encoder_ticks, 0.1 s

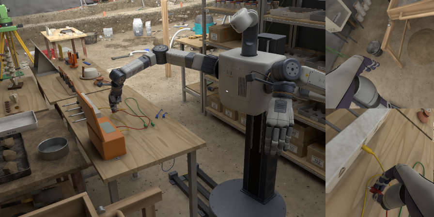R joints 112 79 -122 85 72 -84 111, 482 -606 851, 11 23 -97, -19 -95 -25, 8, tips 16 35 124, 23 58 126, 7 58 125, -10 43 56, -22 42 51. L joints 118 77 -90 109 81 -98 63, 480 413 1074, -8 -14 -99, -83 -53 14, 96, tips 15 12 123, 21 -106 124, 4 -106 125, -13 -107 122, -28 -104 102. Torso joints 597. Base. Camera 1257 889 1600, -55 -73 -42, -78 63 -7
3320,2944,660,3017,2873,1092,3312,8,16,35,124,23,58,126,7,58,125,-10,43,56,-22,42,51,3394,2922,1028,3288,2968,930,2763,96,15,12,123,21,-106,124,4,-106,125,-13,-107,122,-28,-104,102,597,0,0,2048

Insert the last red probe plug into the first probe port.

3314,2870,637,2925,2918,1117,3306,0,19,63,113,21,42,119,6,45,118,-11,42,56,-22,42,51,3397,2921,1030,3287,2970,926,2762,96,15,12,123,21,-106,124,4,-106,125,-13,-107,122,-28,-104,102,596,0,0,2048
